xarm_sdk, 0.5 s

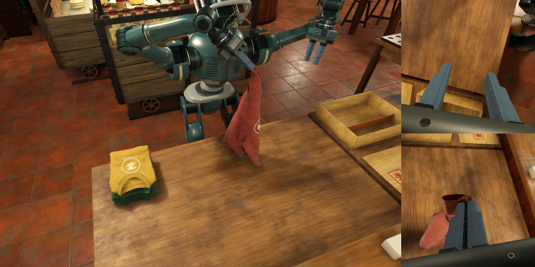R 448 -46 1277, 32 64 -69, 91 -1 42, 2. L 359 286 1198, 17 -26 -95, -98 -1 -18, 43. Base. Camera 1132 -439 1691, -70 22 -68, 31 95 -2
right.set_servo_cartesian([447.6, -46.4, 1276.6, 149.0, -36.0, 109.1])
right.set_gripper_position(15)
left.set_servo_cartesian([359.1, 286.4, 1198.4, -169.3, -14.9, -92.5])
left.set_gripper_position(335)
base.move(0.0, 0.0, 0.0)

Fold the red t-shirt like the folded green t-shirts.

right.set_servo_cartesian([446.8, -46.3, 1324.7, 148.9, -35.9, 109.1])
right.set_gripper_position(0)
left.set_servo_cartesian([359.2, 286.4, 1247.0, -169.3, -14.9, -92.5])
base.move(0.0, -0.1, 0.0)
